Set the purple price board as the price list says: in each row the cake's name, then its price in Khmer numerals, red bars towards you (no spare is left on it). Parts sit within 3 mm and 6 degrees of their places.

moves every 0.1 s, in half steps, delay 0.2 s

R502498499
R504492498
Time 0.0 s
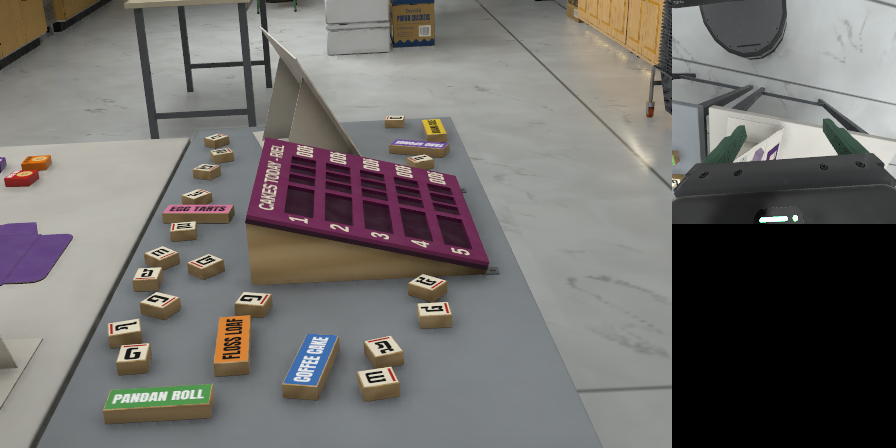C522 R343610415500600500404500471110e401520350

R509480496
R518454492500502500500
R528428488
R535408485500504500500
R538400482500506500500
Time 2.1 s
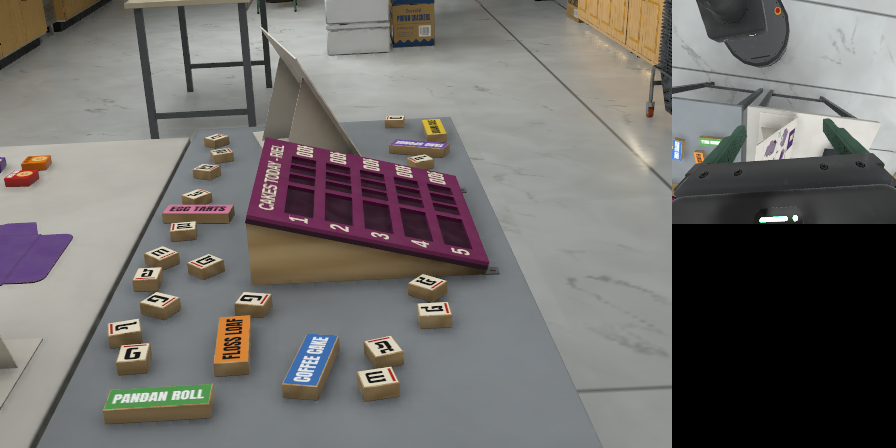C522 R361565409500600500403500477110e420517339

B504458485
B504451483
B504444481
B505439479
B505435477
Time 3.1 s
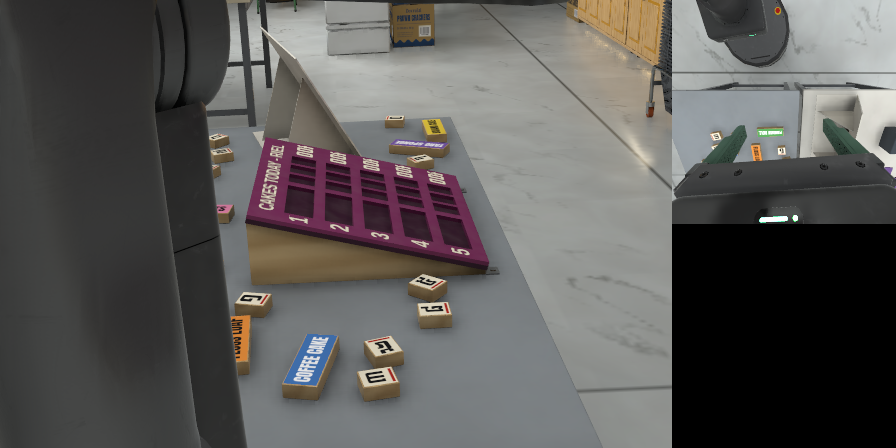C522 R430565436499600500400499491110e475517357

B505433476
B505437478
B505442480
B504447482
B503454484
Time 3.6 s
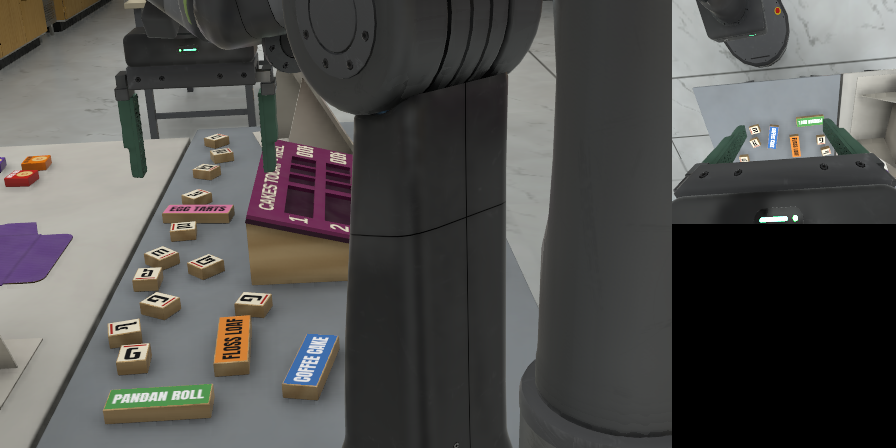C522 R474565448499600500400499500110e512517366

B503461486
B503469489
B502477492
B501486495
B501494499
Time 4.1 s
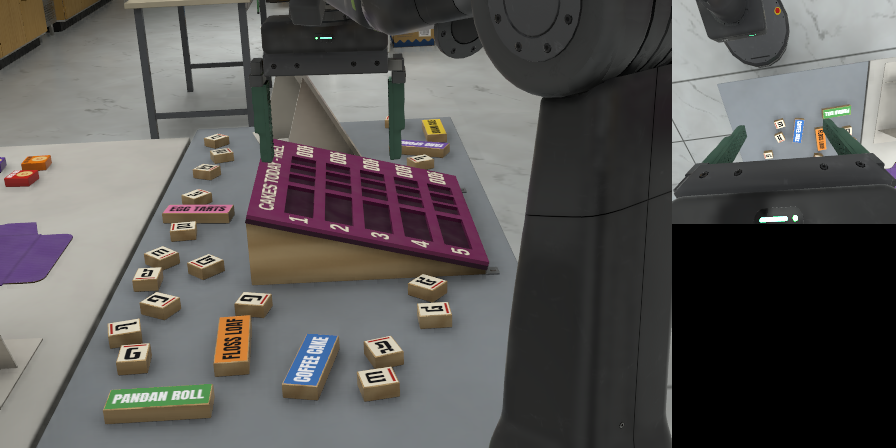C522 R501565454499600500400499505110e537517370

B500497504
B500493510
B500486517
B501480524
B501474531
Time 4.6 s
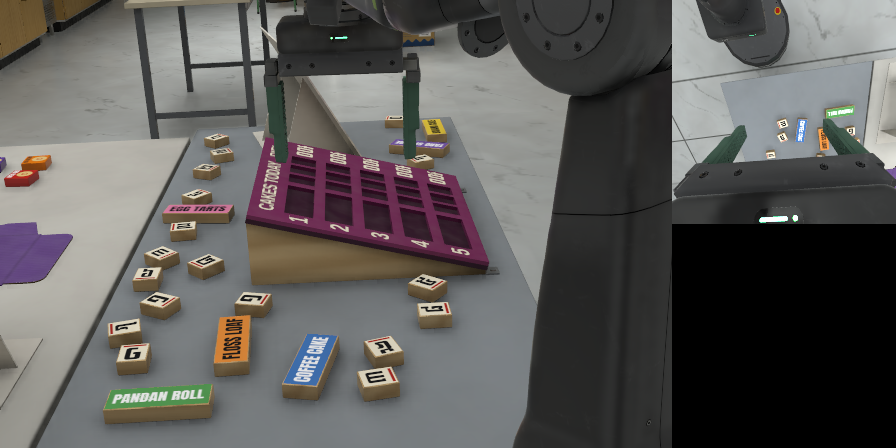C522 R503565453499600500400499503110e542517370

B501469538
B501464544
B502460549
B502455555
B503451561
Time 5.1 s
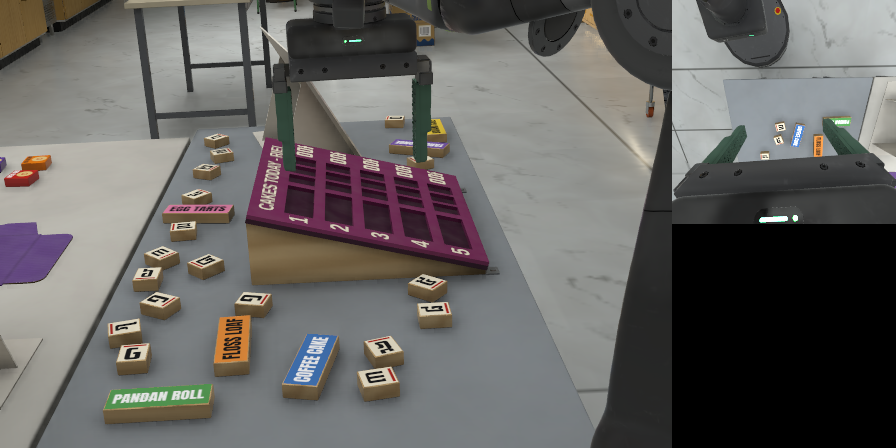C522 R505565448499600500401499490110e553517370

B503447565
B504443569
B504440574
B504437577
B505435580
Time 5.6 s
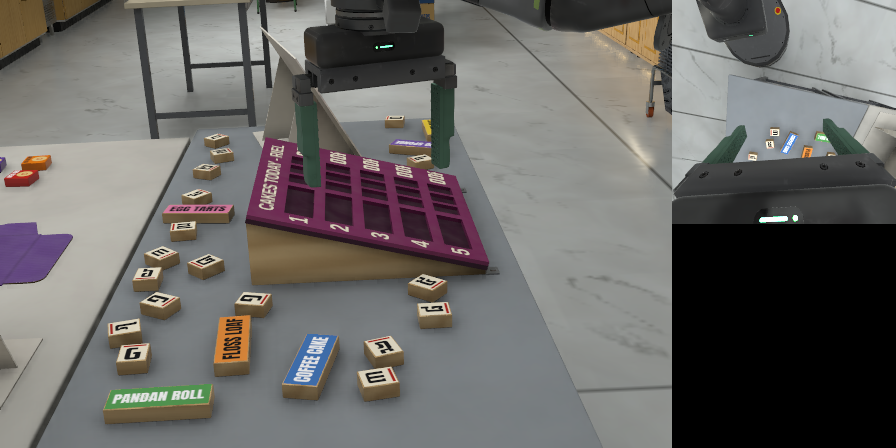C522 R511565439500600500406499467110e575517375

B505433582
B505432584
B505431585
B506430586
B506430586
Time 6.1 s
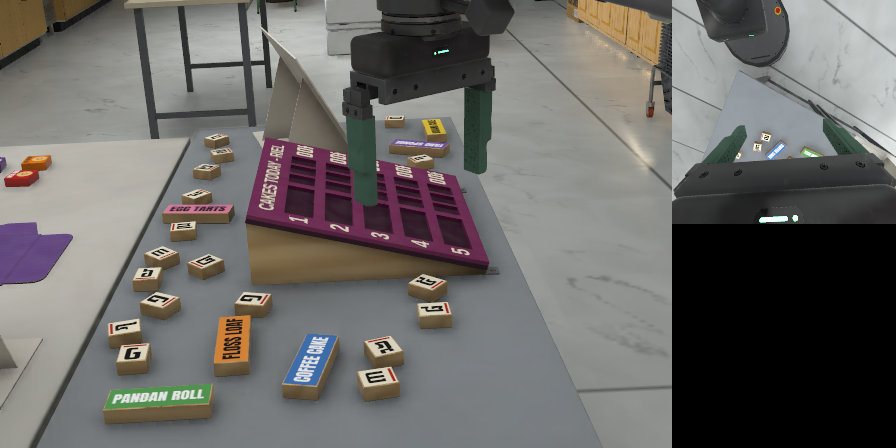C522 R521565429500600500422499437110e605517392

B506430585
B505431584
B505433583
B505435581
B505437578
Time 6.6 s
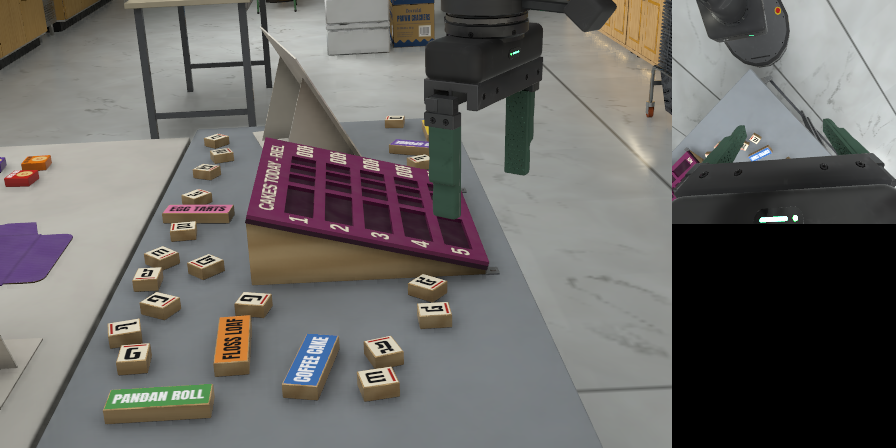C522 R533565425500600499443499418110e622517410

B504439574
B503443570
B503446566
B503450562
B503454557
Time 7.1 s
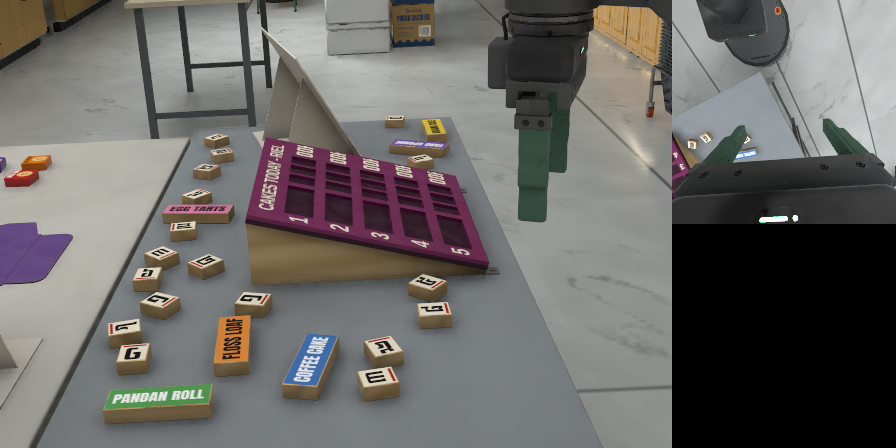C522 R544565423500600499468499405110e634517434

B502458551
B501463545
B501468539
B501474533
B501479526
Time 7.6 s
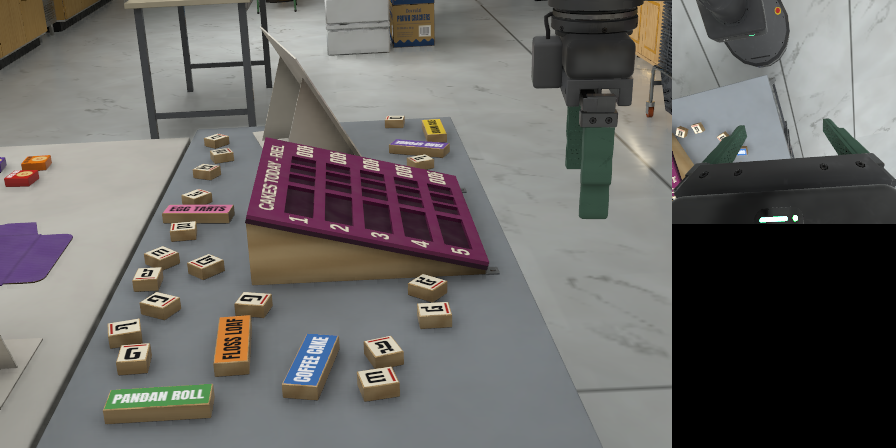C522 R552565424500600499487499401110e639517453

B500485519
B500490512
B500495505
B502493501
B506485500
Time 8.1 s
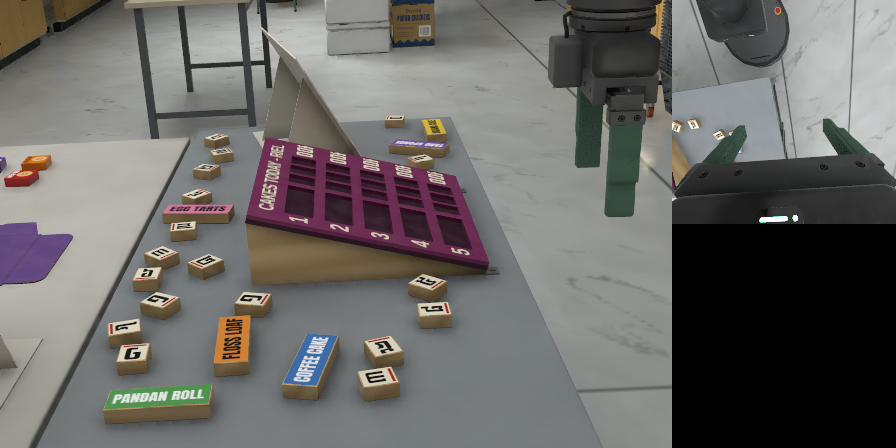C522 R555565425500600499495499400110e639517461

B510472500
R498500507500500500500 B514461500
B517451500
B519445500
B520441499
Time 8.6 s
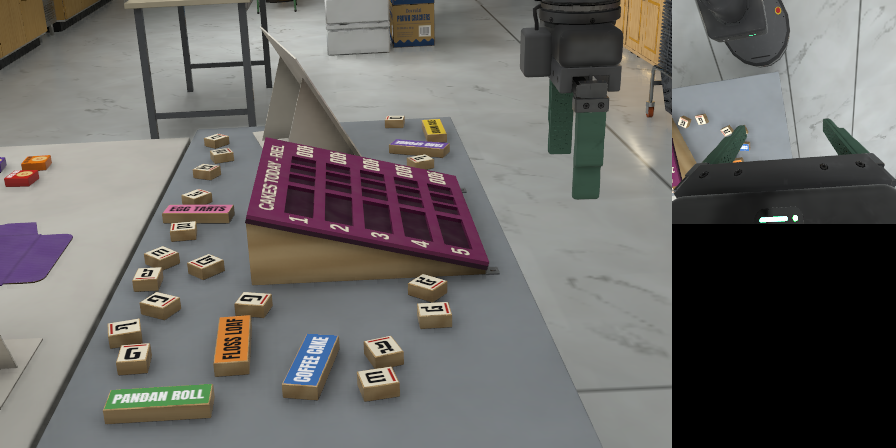C522 R551565438500600500495500400110e635517472

B521439499
B521441500
B519445500
B516452500
B514460500
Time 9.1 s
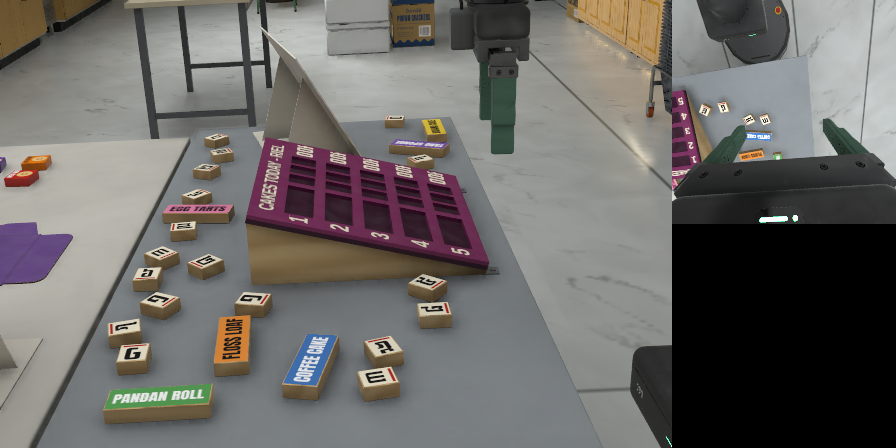C522 R539565469500600500495500400110e624517503

B510471500
B506483500
hold
hold
hold
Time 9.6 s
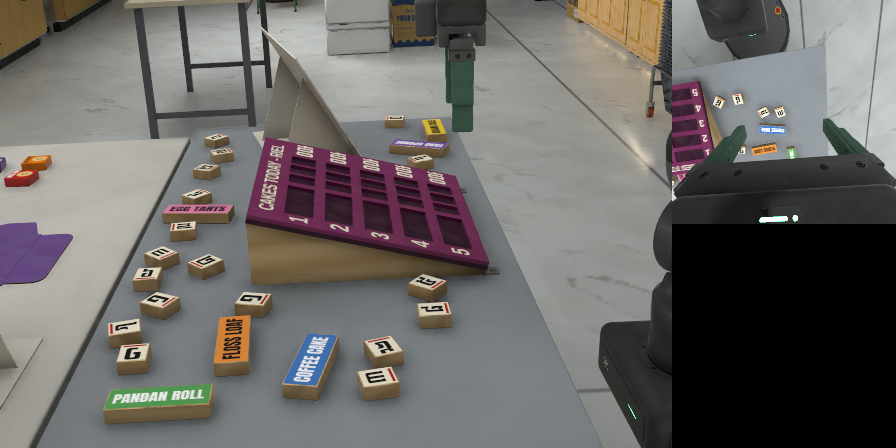C522 R533565486500600499495499400110e618517522

hold
hold
R488510502500500500460
R470522501500500500460
R442542501500498500460
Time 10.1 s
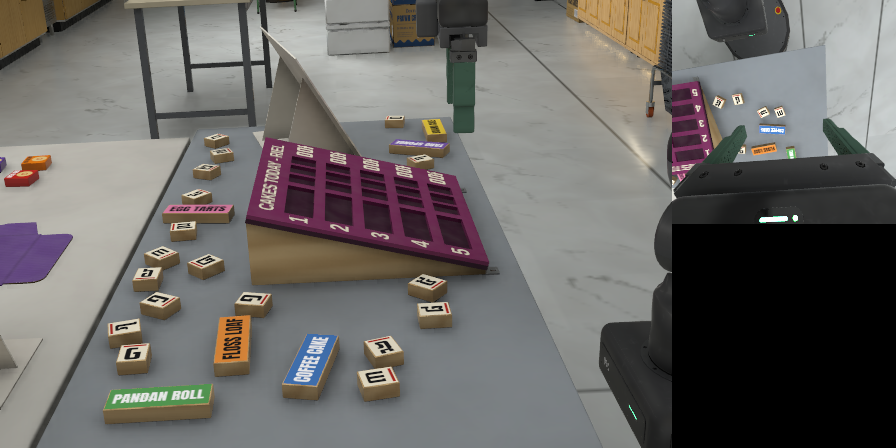C522 R533565485500600500495500400110e618517522

R419560502
R406572502500498500464
R403574502
R400574502501498502500
R399574503500496503500
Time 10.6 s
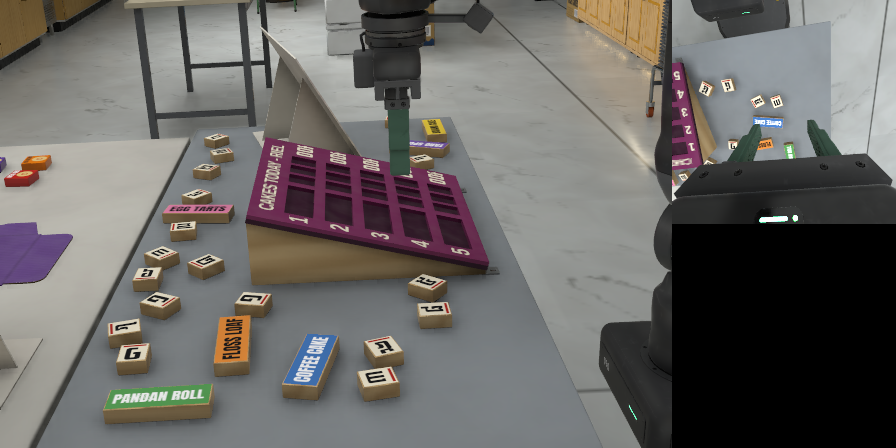C522 R514580485501600500496500400066e604519516

R400574502
R402574503498496501500
R402574503
R400576504501496502500
R400574502
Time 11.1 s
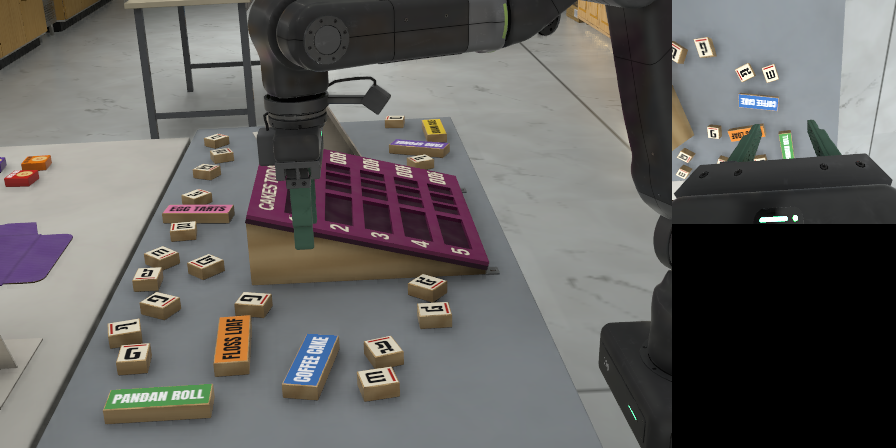C522 R487600485501600499499499400066e579528507

R400574502500496503500
R400574502
R402574503498496501500
R403578502
R410580501501498502500
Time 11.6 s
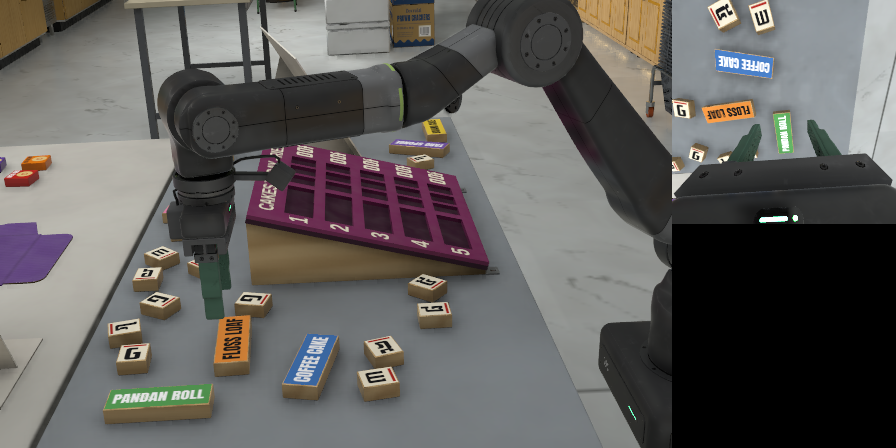C522 R460620486501600500502500400066e553547501

R429578502
R452570501500498503500
R476550502
R493532501
R500514500
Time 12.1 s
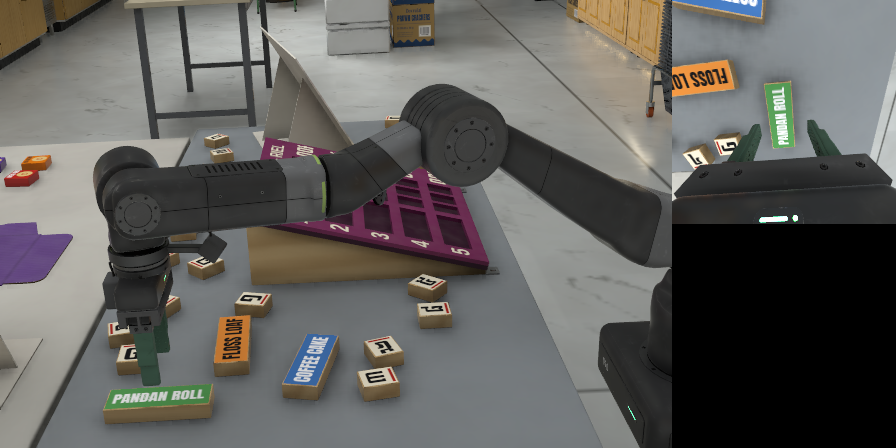C522 R441641486500600500504500400066e533573498

hold
R503498500
hold
hold
hold
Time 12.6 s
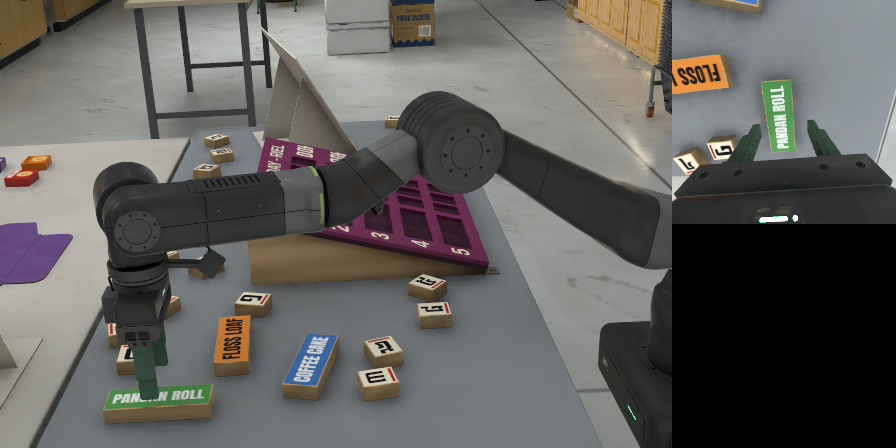C522 R441644485500600500504500400066e532576498

hold
hold
R504496502
hold
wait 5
R499506508
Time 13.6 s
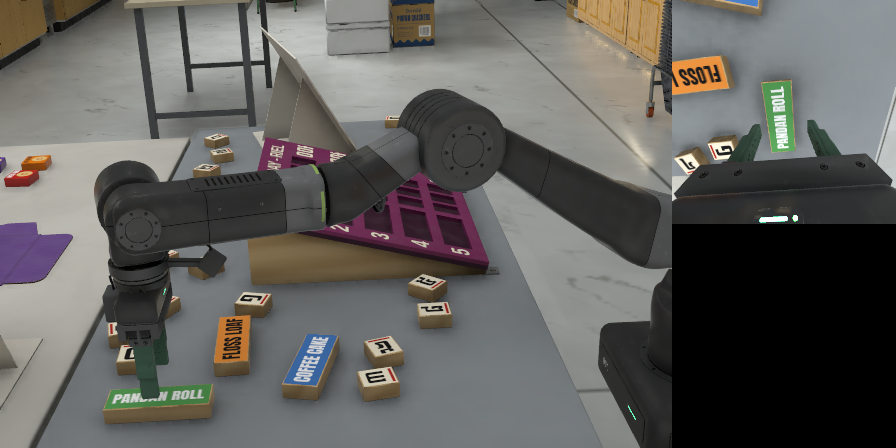C522 R441643485500600500504500400066e533575498

R499514514
R500526510
R503530503
R501530502500500500500
R501526502
R501518502
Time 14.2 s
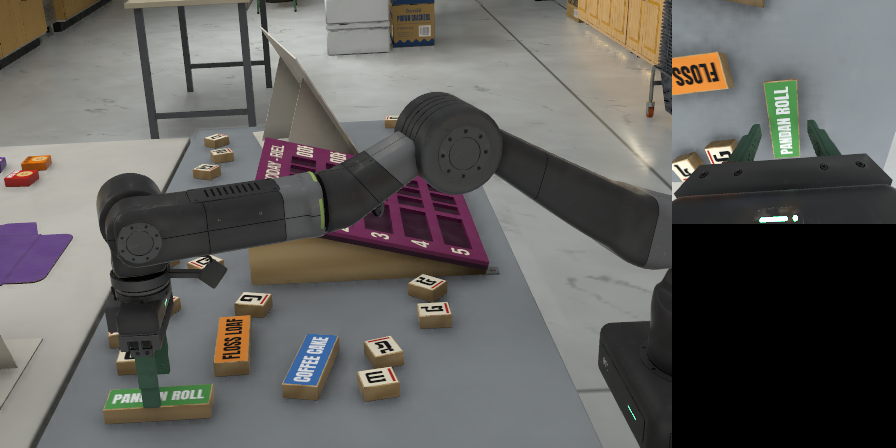C522 R441649487500600500504500400066e532576498

R503510500
hold
hold
R501498502500500500468
hold
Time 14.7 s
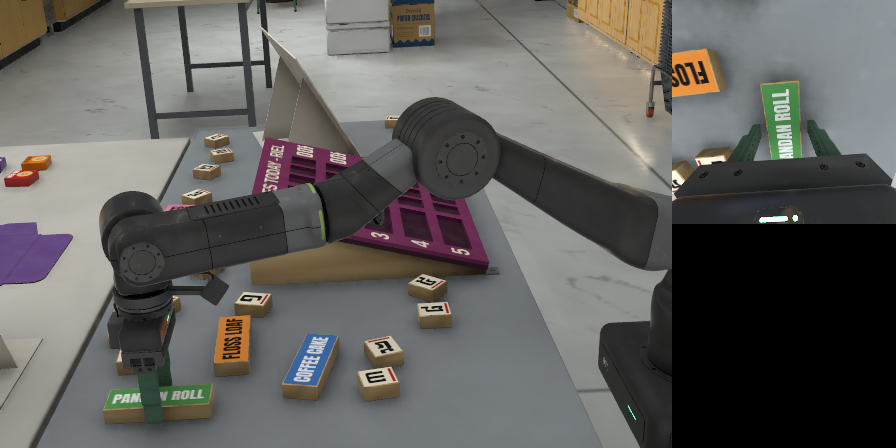C522 R441653487500600500504500400066e531577498

hold
hold
hold
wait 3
R504482502
R506464508500496500500
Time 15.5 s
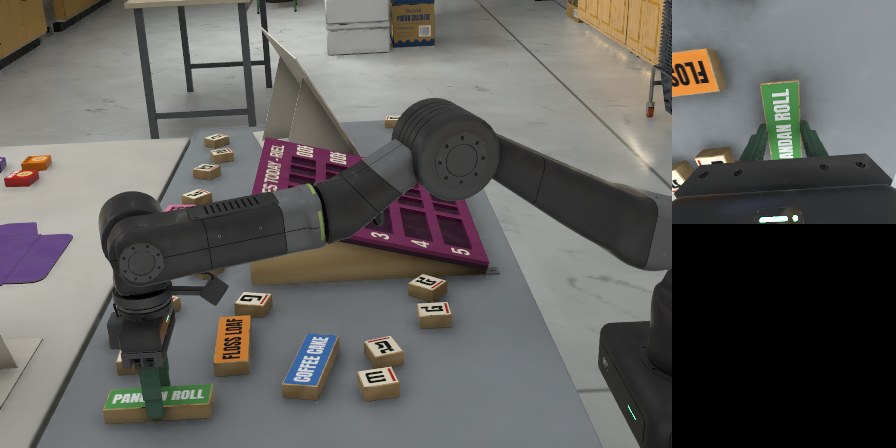C522 R440653487500600500504500400045e531578498

R523446531500488503500
R544438557500480503500
R563438580499472506500
R572450594502466506500
R577458600502460506500
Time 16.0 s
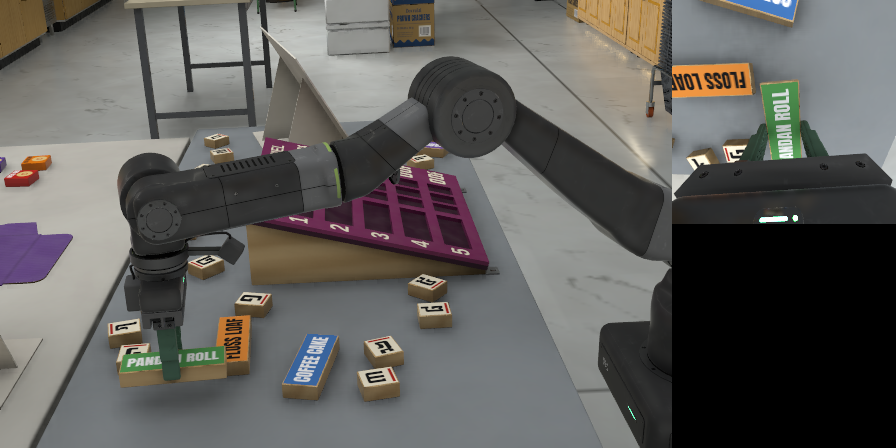C522 R447642495498600500515500401045e536566502

R577460600502454506500
R574460602504452507500
R572460604505450509500
R568462607506448508500
R559460612508446509500
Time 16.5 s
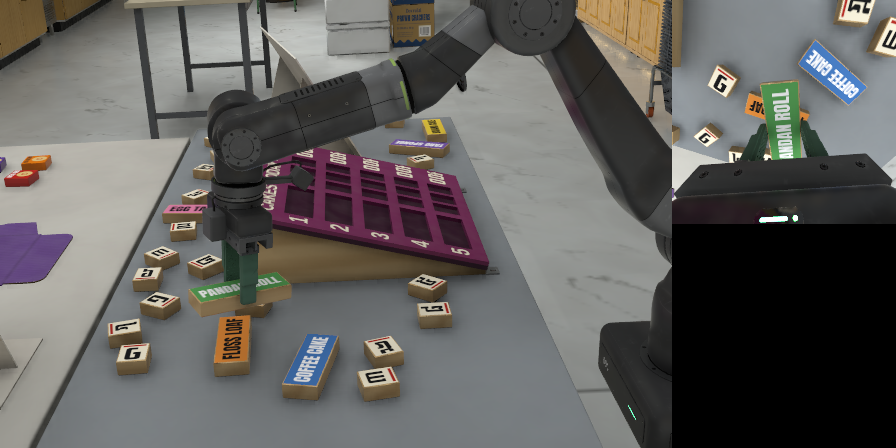C522 R466631522491600499553504415045e556542516

R548460616508446509500
R541460619509448508500
R531462622509448508500
R525462625510450510500
R522462624510454510500
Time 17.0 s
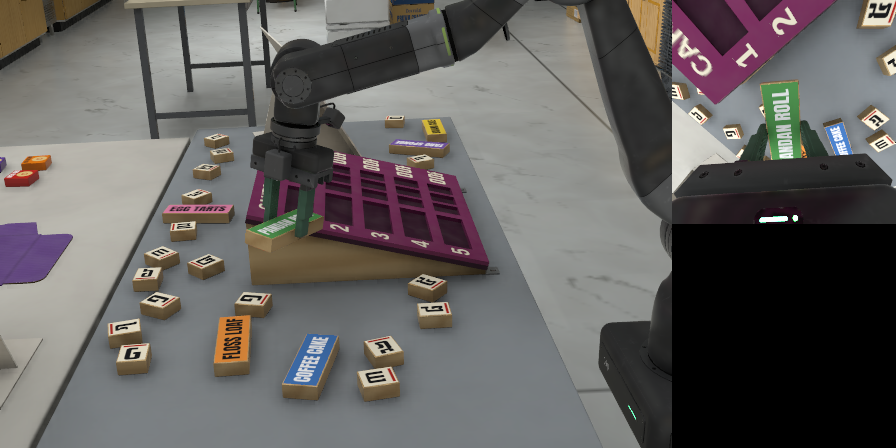C522 R479621553483599499586514450045e571530530

R520464626511456507500
R519474627511460507500
R517488621509466505500
R510512590507474505500
R500534554505484503500
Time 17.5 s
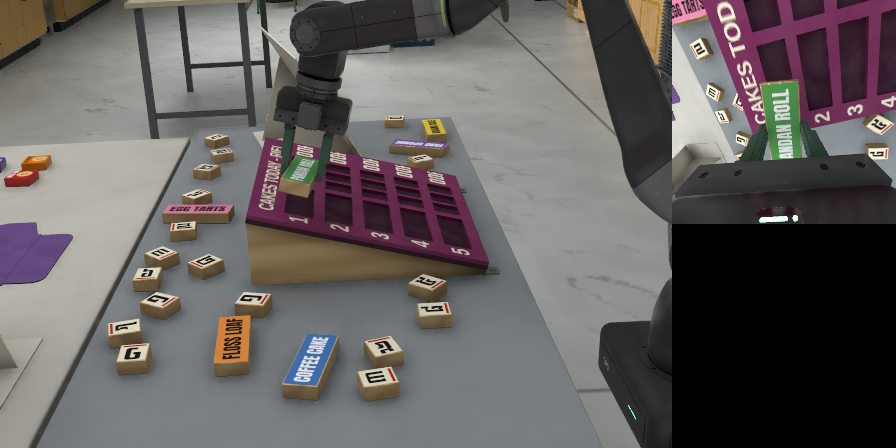C522 R484613587476597499597524490045e575529542

R497540521504492502500
R497532505
R499516498
hold
hold
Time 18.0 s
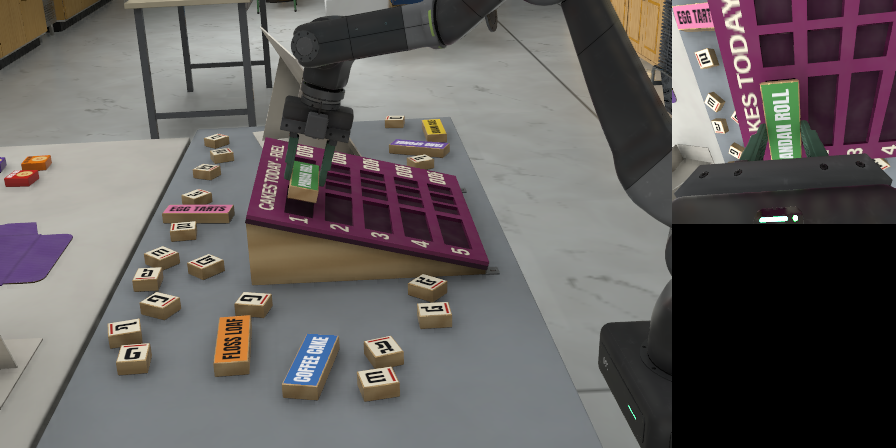C522 R483622598475597499597525501045e571533550

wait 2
R502498496
R502498493
hold
R502496499
hold
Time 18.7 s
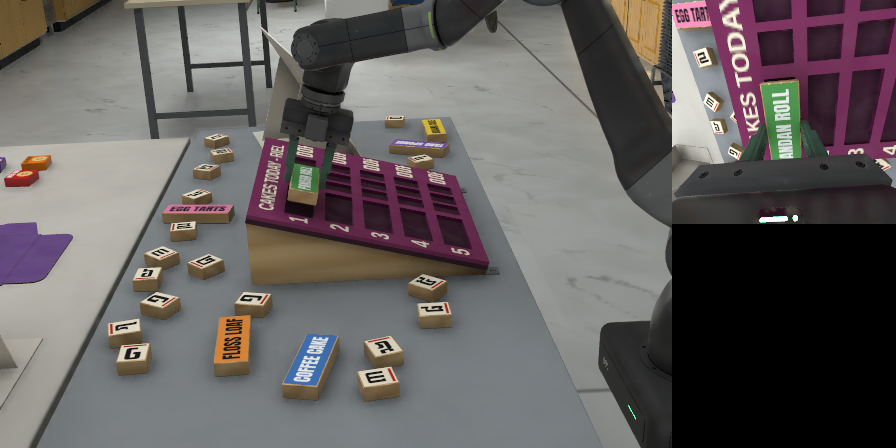C522 R483622597475597499597525501045e571533549

hold
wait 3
R499506498501500502500
R497516500
R497520500
R497518500
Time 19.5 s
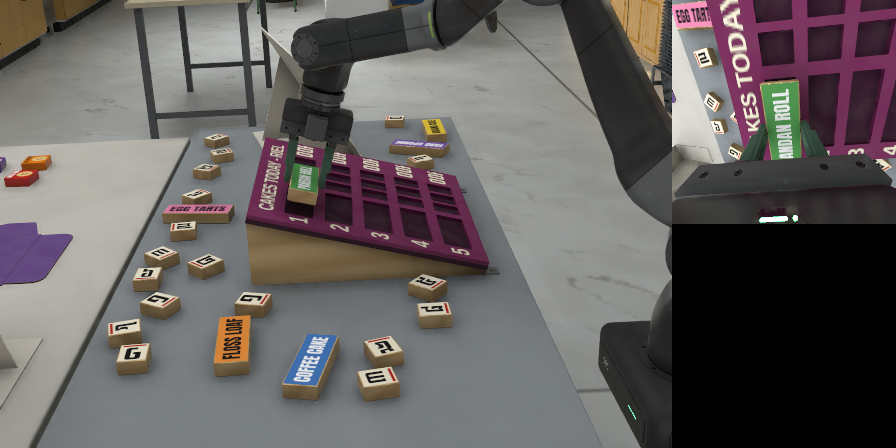C522 R483622597474597500597526501045e571533549

R497514500
R499512498
R500508497
R500506497
hold
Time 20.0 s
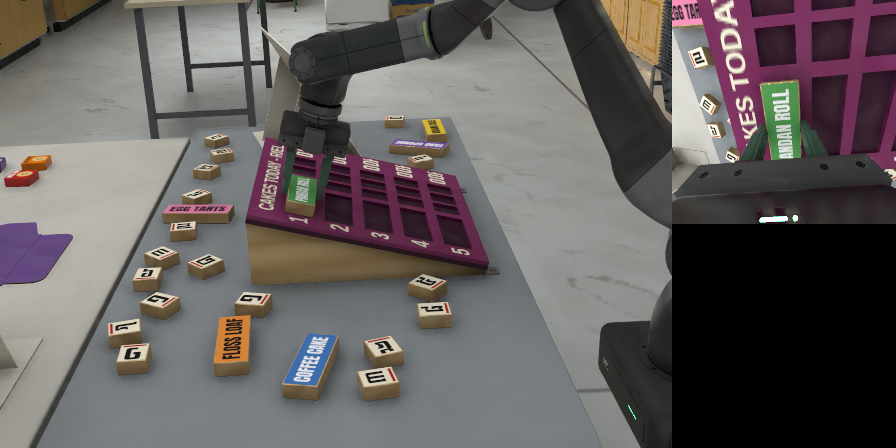C522 R482627598474597500597526501045e568535550

hold
hold
R502498499501500502511
hold
hold
hold
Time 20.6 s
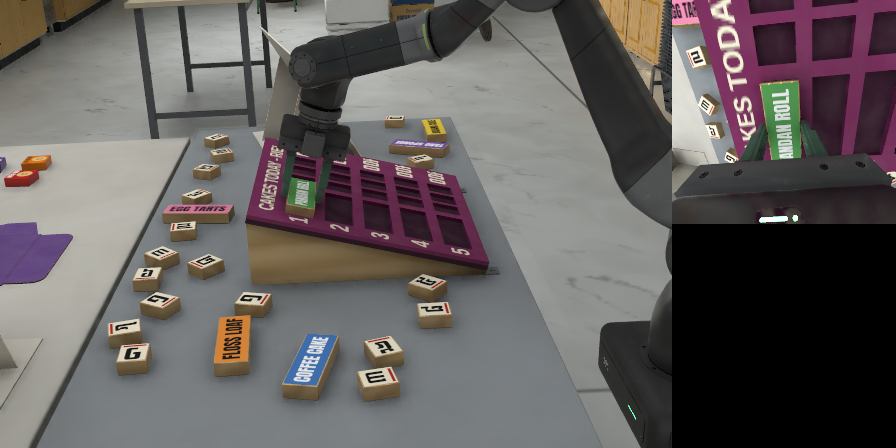C522 R482628598474596500596526501045e568535550

hold
hold
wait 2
R506482498
R507464496499502498500
R492452494496518498500
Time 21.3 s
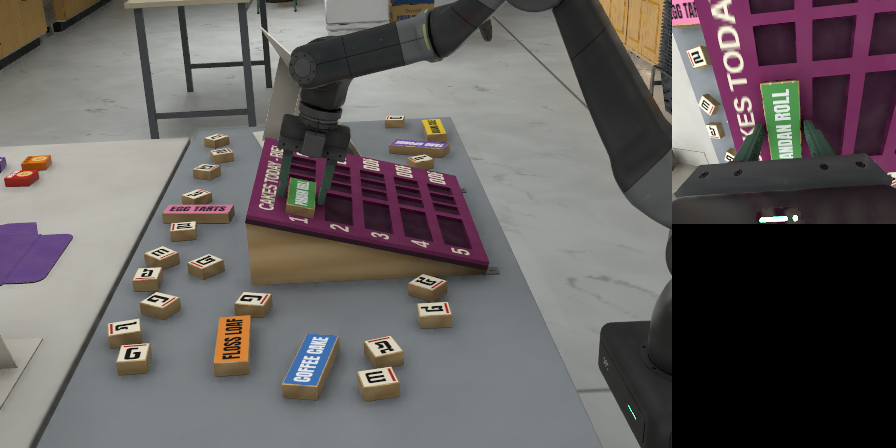C522 R482628598474596500596526501056e568535550

R471454487493538498500
R447464479489560499500
R433478475486574499526
R428488476486582499500
R433494478486584499500
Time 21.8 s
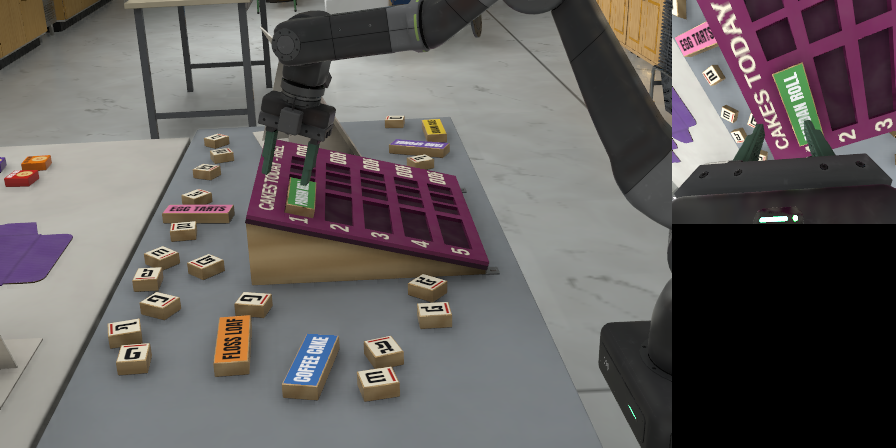C522 R474618595476597502592524467056e567535548

R437496480486586501500
R438500481486586501500
R441506481487586503500
R442516483488586505500
R446526485488586505500
